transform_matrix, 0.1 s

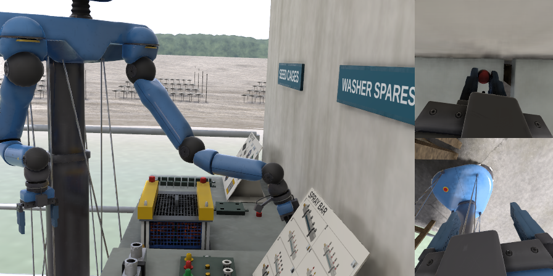R 165 -216 912, 0 0 -100, 0 -100 0, 94. L 669 467 893, 30 27 -91, 67 -74 0, 23. Base. Camera 1552 -685 1459, -75 64 -17, 64 77 4
right matrix: 1.000 0.000 0.000 0.165 0.000 -1.000 0.000 -0.216 0.000 0.000 -1.000 0.912; gripper: 0.094
left matrix: 0.678 0.673 0.297 0.669 0.614 -0.740 0.274 0.467 0.404 -0.003 -0.915 0.893; gripper: 0.023
base: 0.000 0.000 0.000

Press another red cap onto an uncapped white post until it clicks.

left matrix: 0.678 0.673 0.297 0.669 0.614 -0.740 0.274 0.467 0.405 -0.003 -0.915 0.893; gripper: 0.000
